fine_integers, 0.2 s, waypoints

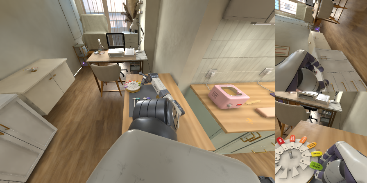R 259 -810 58, 42 7 -91, 21 -98 2, 7, tips 16 31 124, 15 62 126, 7 44 68, -10 42 61, -22 40 54. L 480 340 324, 55 15 -82, -35 93 -6, 12, tips 15 -28 125, 16 -66 126, 7 -43 74, -10 -40 66, -22 -39 59. Base. Head -73 42. Camera 74 -79 640, 22 -71 -67, -96 -29 0
25891,-81002,5767,-30262,-3267,-6753,692,1552,3129,12449,1524,6220,12573,659,4424,6802,-976,4175,6068,-2170,4044,5438,47974,33967,32427,-4776,24915,595,1171,1544,-2785,12486,1555,-6618,12567,665,-4294,7390,-1008,-3980,6582,-2154,-3868,5909,0,0,0,-12716,7330

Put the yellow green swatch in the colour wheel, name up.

25949,-81038,5675,-30304,-3265,-6656,1219,1553,2732,12445,1529,6588,12559,649,4424,6725,-978,4179,6082,-2084,3968,5394,48006,33911,32423,-4852,24883,683,1223,1524,-2732,12479,1537,-6703,12579,661,-4301,7408,-1020,-3961,6523,-2124,-3871,5911,72,28,1,-12687,7328
